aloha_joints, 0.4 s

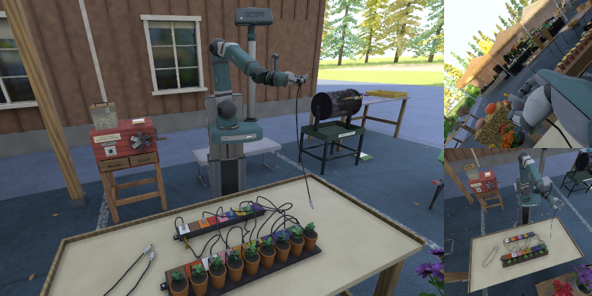R joints -27 -17 136 -21 91, 491 255 635, 44 89 -10, 89 -44 -9, 1, tips 19 35 106, 19 56 107, 7 45 63. Torso joints 792. Base. Camera 1317 -181 712, -93 10 -37, 13 99 -5
[-0.468, -0.294, 2.367, -0.363, 1.581, 0.01, 0.019, 0.035, 0.106, 0.019, 0.056, 0.107, 0.007, 0.045, 0.063, 0.792, 0.000, 0.000, 0.000]

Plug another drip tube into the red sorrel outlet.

[-0.468, -0.295, 2.368, -0.363, 1.581, 0.00, 0.021, 0.055, 0.093, 0.024, 0.037, 0.094, 0.007, 0.045, 0.063, 0.792, 0.000, 0.000, 0.000]
